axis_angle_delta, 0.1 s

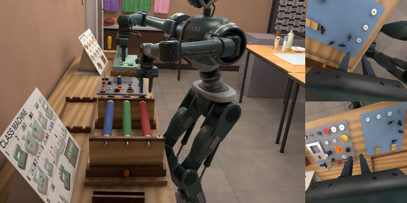R 350 -298 232, 0 0 -100, 33 94 1, 21. L 324 -29 132, -1 1 -100, -100 9 1, 34. Base. Camera 921 1309 651, -40 -84 -37, -91 41 5

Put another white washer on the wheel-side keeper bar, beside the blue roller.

right position: 0.0 0.0 0.0; rotation: 1.00 0.01 0.01 0.1
left position: -1.5 -4.4 -2.5; rotation: -0.05 0.01 -1.00 7.2
